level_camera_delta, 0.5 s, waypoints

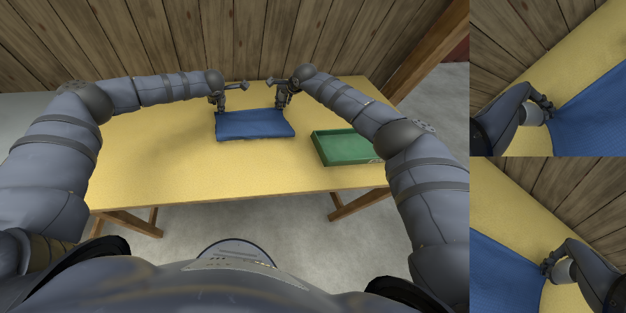R 196 478 601, 0 100 0, -8 0 100, 0, tips 16 40 125, 23 51 126, 7 49 125, -13 47 122, -28 49 109. L -59 479 569, 0 100 0, 8 0 -100, 0, tips 14 -42 125, 24 -50 126, 6 -53 126, -10 -43 56, -22 -42 51. Base. Camera 1314, 0 83 56, 100 0 0

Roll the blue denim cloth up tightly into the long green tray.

R502517494500500500500t503531484i496483492m497495497r500505501l499505501 L499517494500500500500t506466481i495515492m499515490r500500501l501501501 B500500500
